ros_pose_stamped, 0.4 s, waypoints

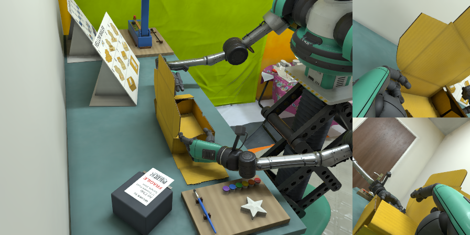R 538 -124 87, 3 83 -56, 2 56 83, 96, tips 15 -13 123, 24 105 124, 6 106 125, -10 40 66, -22 39 59. L 547 96 66, -6 -98 -17, -100 6 0, 47, tips 21 -4 124, 15 -89 124, 6 -43 75, -10 -41 66, -21 -39 59. Base. Camera 866 865 689, -26 -79 -56, -96 29 4
right_pose: {position: {x: 0.5383, y: -0.1239, z: 0.0866}, orientation: {x: 0.018, y: 0.882, z: 0.470, w: 0.010}}
right_gripper: {position: 0.0960}
right_thumb: {thumb_x: 0.0151, thumb_y: -0.0125, thumb_z: 0.1227}
right_index: {index_x: 0.0235, index_y: 0.1054, index_z: 0.1244}
right_middle: {middle_x: 0.0063, middle_y: 0.1065, middle_z: 0.1253}
right_ring: {ring_x: -0.0100, ring_y: 0.0402, ring_z: 0.0661}
right_little: {little_x: -0.0216, little_y: 0.0390, little_z: 0.0591}
left_pose: {position: {x: 0.5472, y: 0.0958, z: 0.0661}, orientation: {x: 0.523, y: -0.558, z: 0.442, w: 0.469}}
left_gripper: {position: 0.0472}
left_thumb: {thumb_x: 0.0207, thumb_y: -0.0038, thumb_z: 0.1239}
left_index: {index_x: 0.0149, index_y: -0.0886, index_z: 0.1241}
left_middle: {middle_x: 0.0058, middle_y: -0.0434, middle_z: 0.0745}
left_ring: {ring_x: -0.0098, ring_y: -0.0405, ring_z: 0.0661}
left_little: {little_x: -0.0210, little_y: -0.0388, little_z: 0.0594}
base: {forward: 0.0000, left: 0.0000, turn_left: 0.000}

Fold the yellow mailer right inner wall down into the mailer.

right_pose: {position: {x: 0.5384, y: -0.1031, z: 0.0946}, orientation: {x: 0.019, y: 0.899, z: 0.438, w: 0.007}}
right_thumb: {thumb_x: 0.0151, thumb_y: -0.0124, thumb_z: 0.1235}
right_index: {index_x: 0.0235, index_y: 0.1056, index_z: 0.1244}
right_middle: {middle_x: 0.0062, middle_y: 0.1059, middle_z: 0.1252}
right_ring: {ring_x: -0.0099, ring_y: 0.0401, ring_z: 0.0660}
right_little: {little_x: -0.0213, little_y: 0.0383, little_z: 0.0590}
left_pose: {position: {x: 0.5464, y: 0.0969, z: 0.0580}, orientation: {x: 0.527, y: -0.557, z: 0.439, w: 0.469}}
left_gripper: {position: 0.0487}
left_thumb: {thumb_x: 0.0151, thumb_y: -0.0022, thumb_z: 0.1233}
left_index: {index_x: 0.0103, index_y: -0.0909, index_z: 0.1239}
left_middle: {middle_x: 0.0066, middle_y: -0.0436, middle_z: 0.0742}
left_ring: {ring_x: -0.0099, ring_y: -0.0403, ring_z: 0.0663}
left_little: {little_x: -0.0216, little_y: -0.0387, little_z: 0.0594}
base: {forward: -0.0003, left: 0.0000, turn_left: 0.000}
